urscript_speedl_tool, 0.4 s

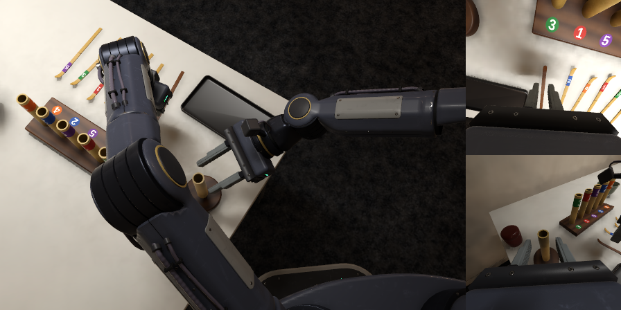R -48 773 226, -81 47 -35, -40 0 92, 50. L -185 837 404, 3 100 6, -91 0 41, 18. Camera 901, 0 94 33, 100 0 0

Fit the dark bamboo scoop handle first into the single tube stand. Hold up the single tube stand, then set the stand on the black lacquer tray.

speedl(in_tool([-0.039, -0.001, 0.089, 0.00, 0.00, 0.00]), a=5) # right
rq_move(151) # right
speedl(in_tool([0.005, -0.001, 0.097, 0.00, 0.00, 0.00]), a=5) # left
rq_move(213) # left
